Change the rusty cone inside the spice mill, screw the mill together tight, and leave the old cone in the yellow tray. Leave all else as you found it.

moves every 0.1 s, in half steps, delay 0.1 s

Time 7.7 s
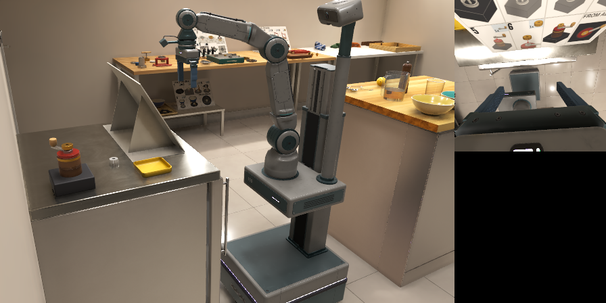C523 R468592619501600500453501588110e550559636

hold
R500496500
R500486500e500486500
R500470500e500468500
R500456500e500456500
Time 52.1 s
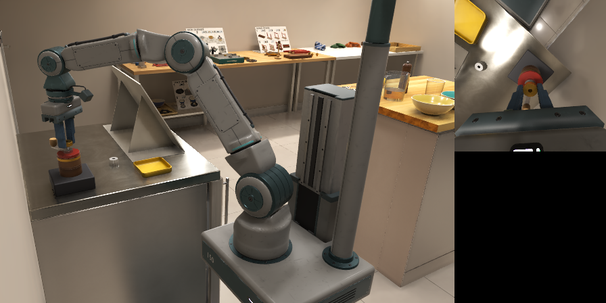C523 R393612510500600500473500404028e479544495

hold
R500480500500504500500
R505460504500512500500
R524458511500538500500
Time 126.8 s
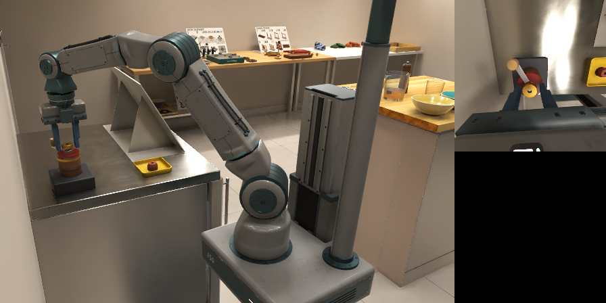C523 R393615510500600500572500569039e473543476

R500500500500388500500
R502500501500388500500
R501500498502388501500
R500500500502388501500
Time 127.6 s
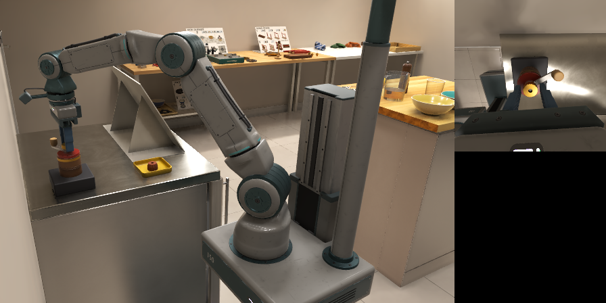C523 R393614510500600500430500572039e476542484

R500500500500386500500
R501500498500386500500
R500500500502388501500
R500500500502396501500
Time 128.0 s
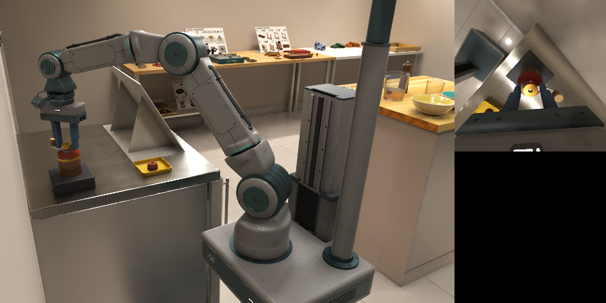C523 R393615510500600500400500500039e477543488

R500498500500432500500
R500500500500472500500
R500500500
R500500500500500500461
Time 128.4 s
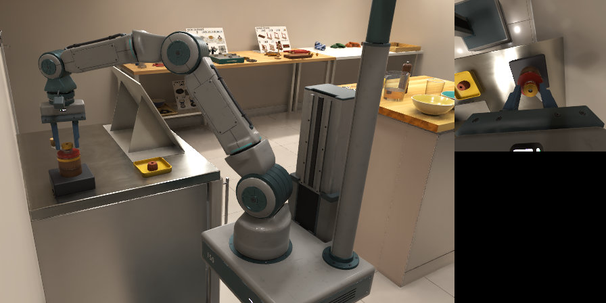C523 R393615510500600500408500461039e478543489

hold
hold
R502500501
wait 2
R502500501500546500500
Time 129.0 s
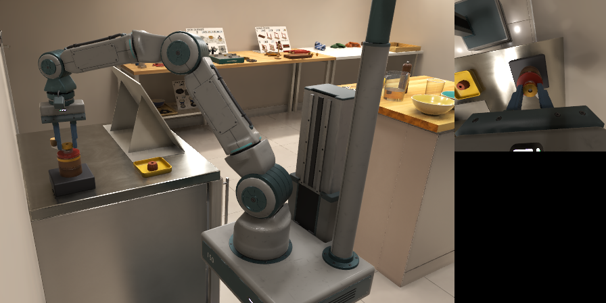C523 R393614510500600500408500461029e478543489

R502500501500594500500
R502500501500618500500
R502500501498620499500
R502500501498620501500
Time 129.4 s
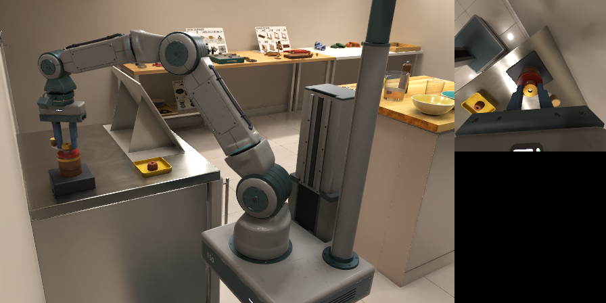C523 R393614510500600500402500521029e477542485

R502500501499618502500
R502500501500618500500e496500486
R502500501500618500500
R502502501500620500500
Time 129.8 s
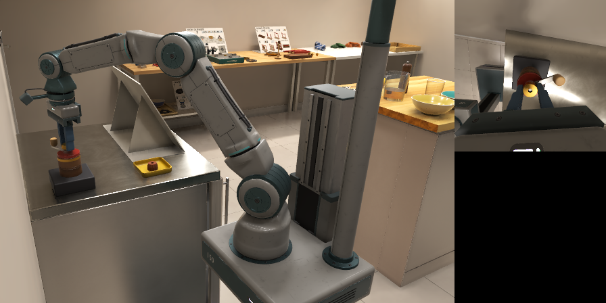C523 R393614510500600500450500586029e476542482

R502502501500620500500
R502502501498618501500
R502502501498618501500
R502502501498618499500
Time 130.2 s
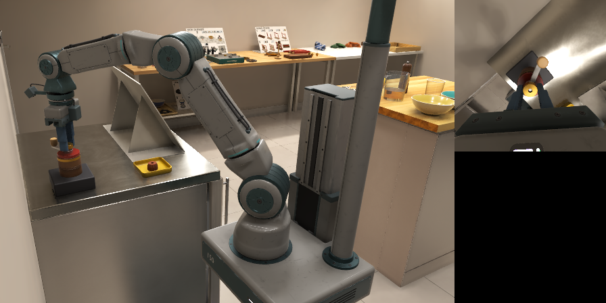C523 R393614510500600500520500598029e475542479

R501502502498620499500
R501502502498620499500
R501502502500618500500
R501502502499618502500
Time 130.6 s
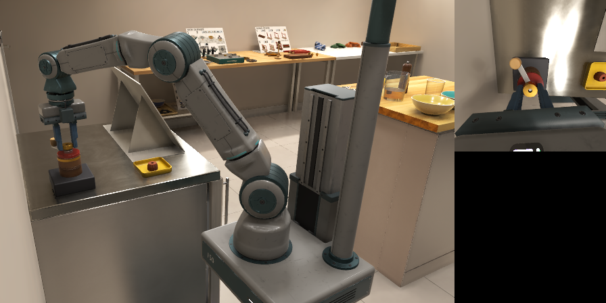C523 R393614509500600500591500542029e472543473

R501502502499618502500
R501502502499620502500
R501502502500620500500
R501502502500620500500
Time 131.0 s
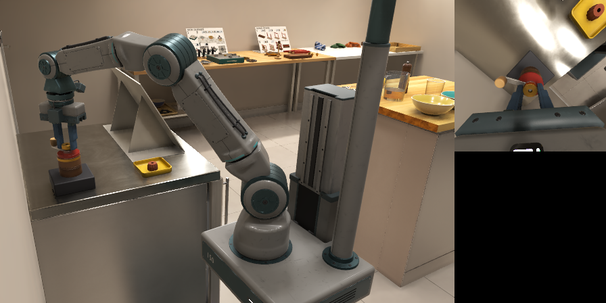C523 R393614509500600500596500471029e471544470

R503502503500618500500
R503502503500618500500
R503502503500618500500
R503502503500620500500
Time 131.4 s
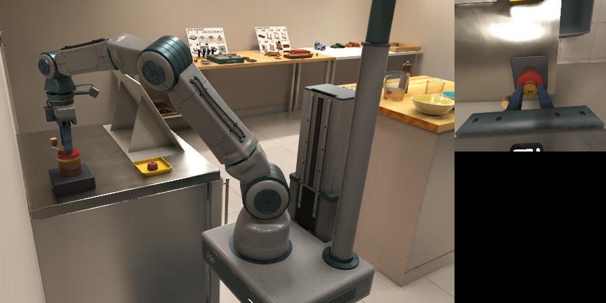C523 R393614509500600500533500406029e468545464

R503502503500612500500
R504502501500572500500
R504502501500530500500
hold
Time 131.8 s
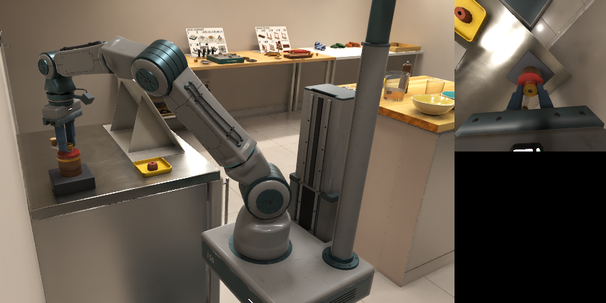C523 R393614509500600500473500404029e467547461

hold
R503502503500498500510
hold
hold
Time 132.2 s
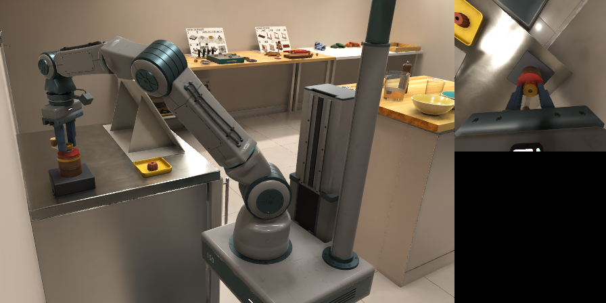C523 R393615510500600500470500405039e467547461

hold
R499500498500492500500
R499500498500454500500
R501500498500412500500
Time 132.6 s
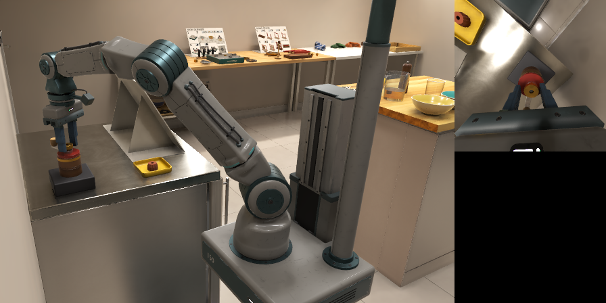C523 R393615510500600500472500404039e467547461

R500500500500388500500
R501500502501384498500
R500498500501384498500
R500498500500384500500
